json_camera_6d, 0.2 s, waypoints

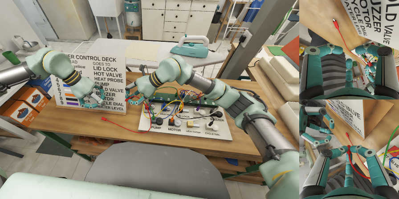R -90 -8 554, -72 42 56, 69 52 50, 8, tips 0 -11 146, 9 6 146, -11 7 146. L -225 19 567, 40 61 68, 15 -78 61, 34, tips 0 25 133, 22 -13 132, -21 -12 133. Base. Camera 1408, 0 -63 -78
{"right": {"position": [-0.090, -0.008, 0.554], "rotation": [0.076, -0.746, 0.661, 0.695, 0.516, 0.502], "gripper": 0.008, "thumb": [0.000, -0.011, 0.146], "index": [0.009, 0.006, 0.146], "middle": [-0.011, 0.007, 0.146]}, "left": {"position": [-0.225, 0.019, 0.567], "rotation": [-0.904, 0.137, 0.406, 0.153, -0.781, 0.605], "gripper": 0.034, "thumb": [0.000, 0.025, 0.133], "index": [0.022, -0.013, 0.132], "middle": [-0.021, -0.012, 0.133]}, "base": [0.000, 0.000, 0.000]}

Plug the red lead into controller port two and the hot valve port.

{"right": {"position": [-0.090, -0.008, 0.555], "rotation": [0.076, -0.746, 0.662, 0.695, 0.515, 0.501], "gripper": 0.006, "thumb": [0.000, 0.007, 0.136], "index": [-0.013, -0.007, 0.131], "middle": [0.010, -0.006, 0.131]}, "left": {"position": [-0.234, 0.030, 0.568], "rotation": [-0.723, -0.353, 0.594, 0.629, -0.692, 0.355], "gripper": 0.034, "thumb": [0.000, 0.024, 0.133], "index": [0.022, -0.013, 0.132], "middle": [-0.021, -0.012, 0.132]}, "base": [0.000, 0.000, 0.000]}
